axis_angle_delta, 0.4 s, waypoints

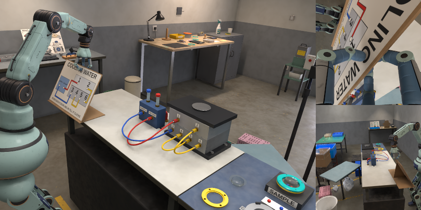R 461 281 1098, -12 0 -99, 99 6 -12, 4, tips 0 -14 133, 7 5 133, -6 4 133. Base. Camera -312 -1240 1612, 64 66 -40, 74 -67 7

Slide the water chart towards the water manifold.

position: 0.0 0.0 0.0; rotation: -0.30 -0.95 0.07 0.6; gripper: 1.4; thumb: 0.0 2.1 -1.6; index: -2.3 -1.5 -2.6; middle: 2.3 -1.4 -2.7
base: 0.0 0.0 0.0
